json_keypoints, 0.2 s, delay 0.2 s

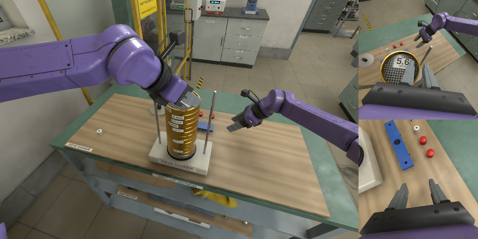R 670 -134 922, 21 53 -82, 93 -36 0, 55. L 481 41 1175, 50 -51 -70, -71 -70 0, 23. Base. Camera 131 14 1433, 71 12 -69, 17 -99 0
{"right": {"points": [645.0, -197.8, 1020.3, 635.0, -120.1, 921.9, 704.9, -147.0, 922.1]}, "left": {"points": [421.0, 101.9, 1259.8, 465.4, 26.2, 1175.2, 495.9, 56.2, 1175.2]}, "base": [0.0, 0.0, 0.000]}

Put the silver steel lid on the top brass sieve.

{"right": {"points": [645.4, -197.6, 1020.0, 635.4, -120.0, 921.6, 705.4, -146.9, 921.8]}, "left": {"points": [506.9, 156.2, 1277.9, 556.4, 82.7, 1193.3, 587.8, 120.3, 1193.3]}}
